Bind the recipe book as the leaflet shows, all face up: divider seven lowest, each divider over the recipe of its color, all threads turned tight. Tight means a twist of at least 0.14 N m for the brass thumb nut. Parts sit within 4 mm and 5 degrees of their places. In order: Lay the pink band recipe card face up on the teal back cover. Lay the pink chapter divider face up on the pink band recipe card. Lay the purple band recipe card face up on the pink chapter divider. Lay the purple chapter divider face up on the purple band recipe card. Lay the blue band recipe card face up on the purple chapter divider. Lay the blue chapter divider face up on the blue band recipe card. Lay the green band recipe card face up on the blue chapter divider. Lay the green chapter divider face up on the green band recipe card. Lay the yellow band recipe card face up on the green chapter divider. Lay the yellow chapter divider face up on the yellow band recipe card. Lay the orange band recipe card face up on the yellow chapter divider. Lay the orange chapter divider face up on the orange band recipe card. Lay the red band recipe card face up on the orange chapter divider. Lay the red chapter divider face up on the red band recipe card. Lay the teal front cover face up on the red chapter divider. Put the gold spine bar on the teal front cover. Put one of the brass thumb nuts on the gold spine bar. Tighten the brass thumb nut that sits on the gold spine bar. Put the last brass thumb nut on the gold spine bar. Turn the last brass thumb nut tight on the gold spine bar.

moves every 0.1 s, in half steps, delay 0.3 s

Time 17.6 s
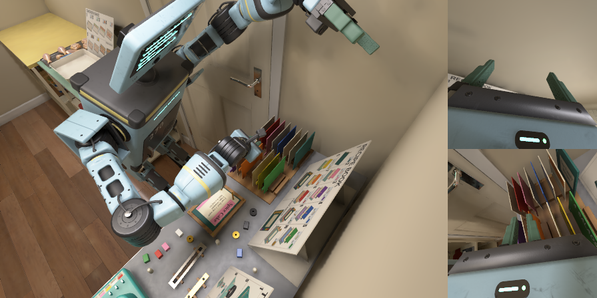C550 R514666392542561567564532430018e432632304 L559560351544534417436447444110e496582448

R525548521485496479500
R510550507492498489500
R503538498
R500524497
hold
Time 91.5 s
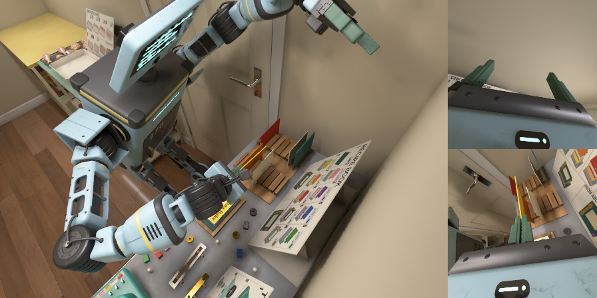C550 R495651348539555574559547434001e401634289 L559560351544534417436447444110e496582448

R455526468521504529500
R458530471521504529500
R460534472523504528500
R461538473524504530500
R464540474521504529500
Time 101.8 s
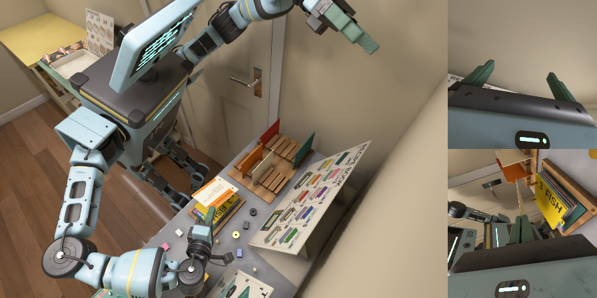C550 R470678329519524595487597478001e385646288 L559560351544534417436447444110e496582448

hold
hold
hold
R500506500500502503500
R498512501
R500516503498500504500
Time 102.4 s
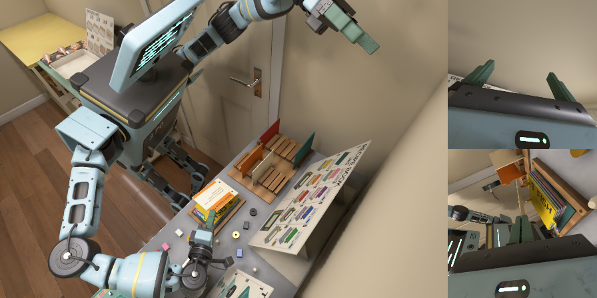C550 R469682329519522596483597481001e386648289 L559560351544534417436447444110e496582448

R501516502497500502500
R500510500497500502500
R500504500
hold
hold
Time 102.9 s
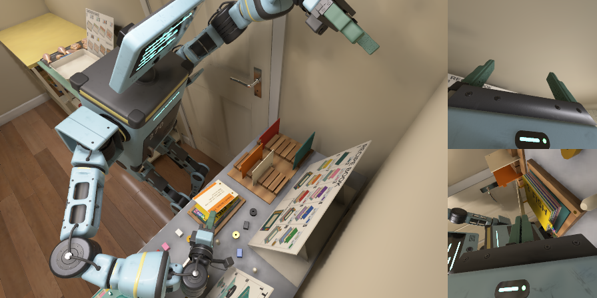C550 R469685329519524595480596480001e386649289 L559560351544534417436447444110e496582448

R500500500500500500540
R500500500500500500540
R500500500502500499539
hold
R500500500500500500500
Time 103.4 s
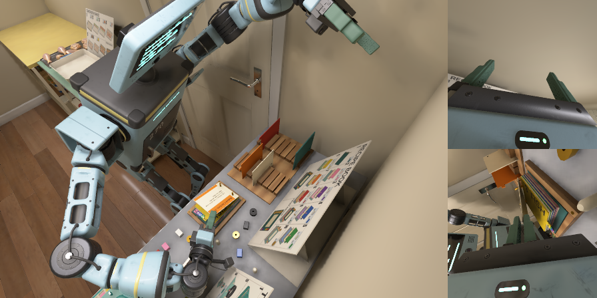C550 R469686329519525595480596479015e387649289 L559560351544534417436447444110e496582448

hold
hold
hold
R494500495500500500520
R484500487
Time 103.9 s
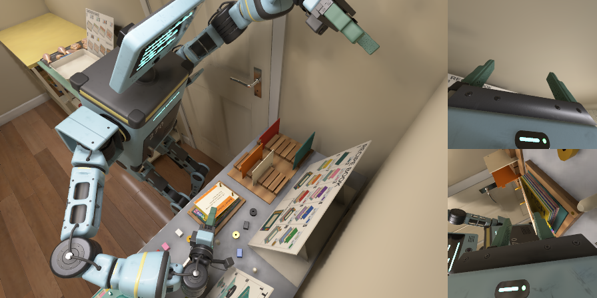C550 R469686329519525595480596479047e387649289 L559560351544534417436447444110e496582448

R468498479
R455496471e465482496
R459484477495498493494
R482460496486496480500
R503446515480494472488
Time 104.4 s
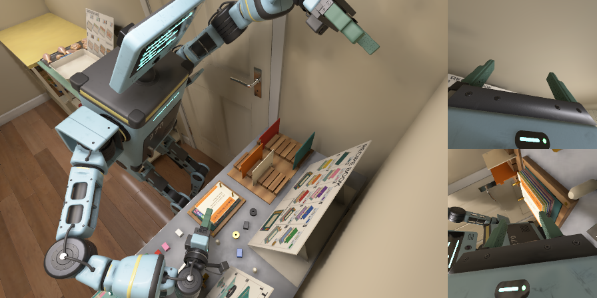C550 R464686326519525595480596479067e383648288 L559560351544534417436447444110e496582448

R514448527477494472500
R523456535477494472493
R529464544478494469500
R532470548478494469494
R533476550479494471500
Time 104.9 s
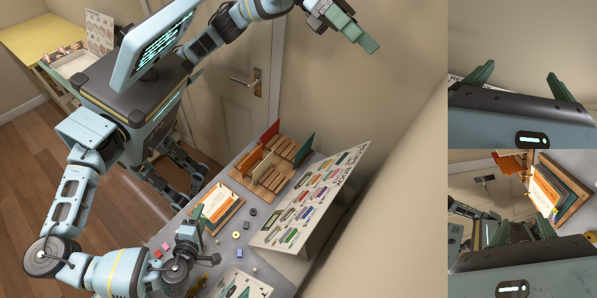C550 R463675328521535591500593464049e376642287 L559560351544534417436447444110e496582448

R536480551479494471494
R536484551479494471500
R537490552478494469493e529492499
R537492552478494469500e532492500
R539494551479494471494e536496502
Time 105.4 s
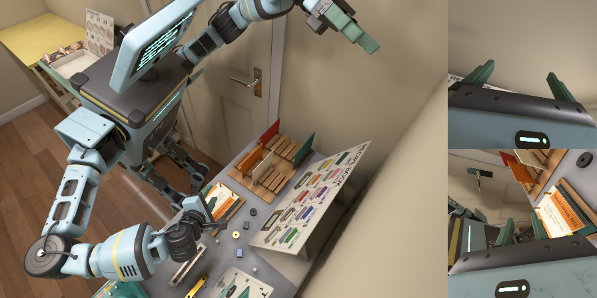C550 R472667341527546584528580447036e379640287 L559560351544534417436447444110e496582448

R540498553479494471500e538498502
R540502553479494471495
R540504553479494471500
R540506553478496469500
R539512551478496469500
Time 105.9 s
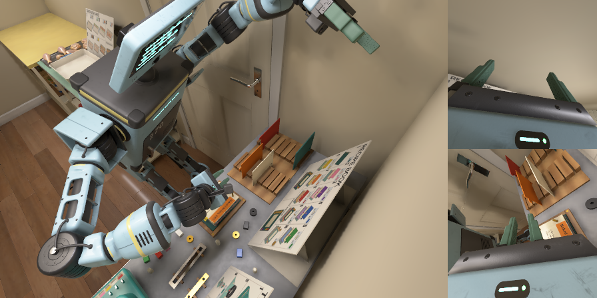C550 R482666356536554576552556436018e389639287 L559560351544534417436447444110e496582448

R538516549478494469500
R537522545479494471500
R532528538479494471500
R525534529478494469500e533500511
R517538517483496476500
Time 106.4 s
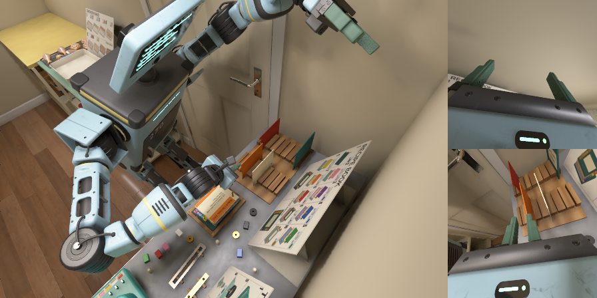C550 R493669370548556567567525430018e401639289 L559560351544534417436447444110e496582448

R509540509490498485500
R502538503495500493500
R500528500
R500516497
hold
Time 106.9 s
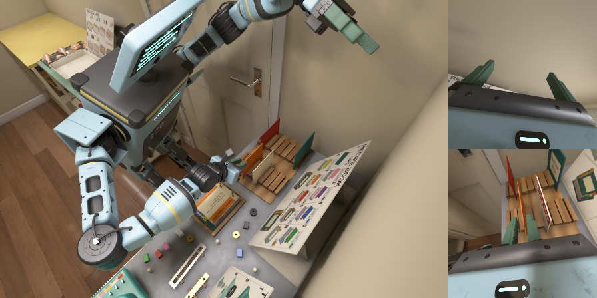C550 R498679375557555561573500431018e408641292 L559560351544534417436447444110e496582448

R500502500
hold
hold
R500500500500500500482
hold
hold
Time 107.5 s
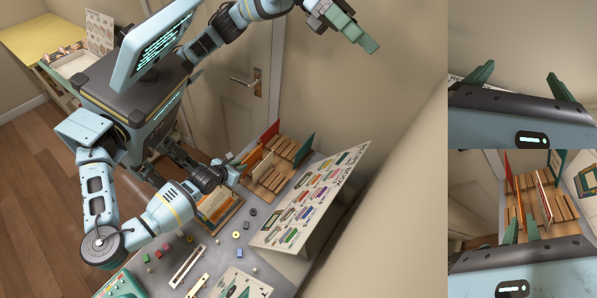C550 R498682375558555561573500431018e408643292 L559560351544534417436447444110e496582448

hold
R500484500
R500456500
R500426500
R500408500e503450498
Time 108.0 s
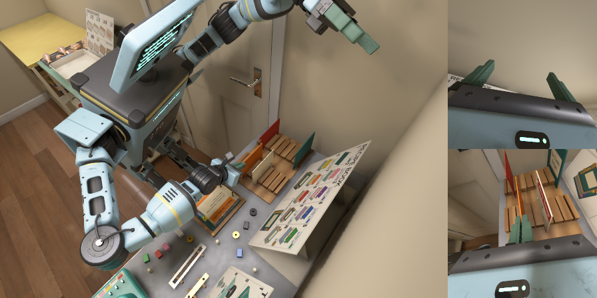C550 R498682375558555561573500431002e408643292 L559560351544534417436447444110e496582448

R499404498500500503500
R497406495503500505500
R488426486509502513500
R476450470516504523500
R470470458521504527500
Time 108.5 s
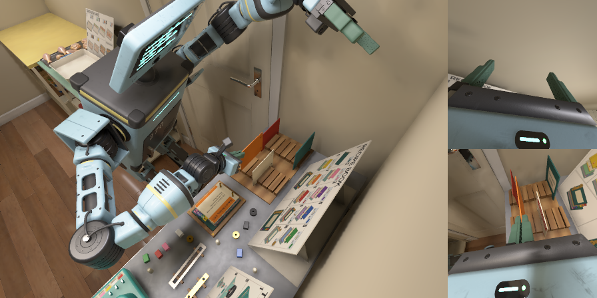C550 R498663375558555561572500431002e408633291 L559560351544534417436447444110e496582448

R466484453523504528500
R467496450521504529500
R468502449521504529500
R468508449521504529500
R470512450521504529500
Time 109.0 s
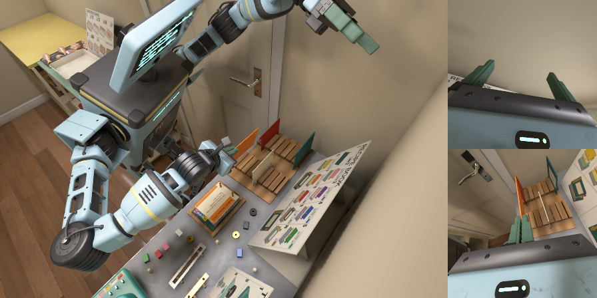C550 R491650367548556567568525431002e401631289 L559560351544534417436447444110e496582448

R470518450521506529500e465506496
R471520452521506529500
R471522452523504528500
R472528454523504528500
R473530455521504529500
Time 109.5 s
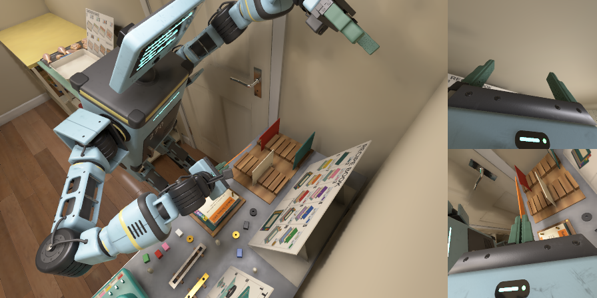C550 R483652353536553576553555436002e390634287 L559560351544534417436447444110e496582448

R474532457521504529500
R477536460521504529500
R478540462521504529500
R480542465521506529500
R482544468521506529500
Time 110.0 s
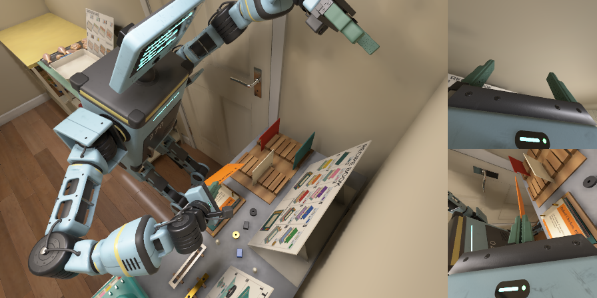C550 R475659340526545585532579448002e384637287 L559560351544534417436447444110e496582448

R484546474521504529500
R489544481521504529500
R494542487521504529500e512516504
R495540493521504529500e515518504
R498536497517504524500e515516504
